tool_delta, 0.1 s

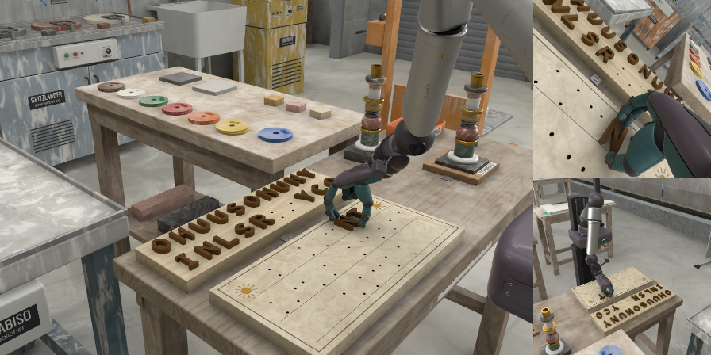R 180 554 978, 0 100 0, -85 0 53, 49, tips 15 13 124, 24 78 125, 6 76 125, -10 42 57, -22 42 51. Base. Camera 601, 0 43 90, 100 -1 0

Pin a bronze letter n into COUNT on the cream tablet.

R500501484500500500507t500497500i500504500m500507500r500499504l500499504 B500500500
